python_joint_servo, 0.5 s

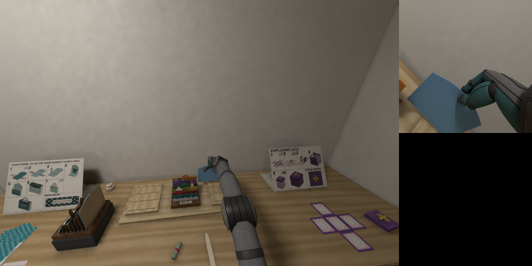R joints -4 53 -14 53 38 19 -31, 760 0 198, 35 2 -94, 93 6 35, 0, tips 13 34 104, 18 44 106, 3 44 105. Torso joints 533. Base. Camera 32 149 743, 92 -10 -38, -11 -99 0
arm.servo_j([-0.073, 0.927, -0.236, 0.926, 0.659, 0.340, -0.541])
arm.gripper.move(0.000)
arm.move_thumb(0.013, 0.034, 0.104)
arm.move_index(0.018, 0.044, 0.106)
arm.move_middle(0.003, 0.044, 0.105)
torso.move(0.533)
base.move(0.000, 0.000, 0.000)

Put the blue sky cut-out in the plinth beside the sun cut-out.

arm.servo_j([-0.372, 1.142, -0.561, 0.531, 0.474, 0.642, 0.031])
arm.move_thumb(0.015, 0.044, 0.100)
arm.move_index(0.017, 0.039, 0.104)
arm.move_middle(0.004, 0.042, 0.104)
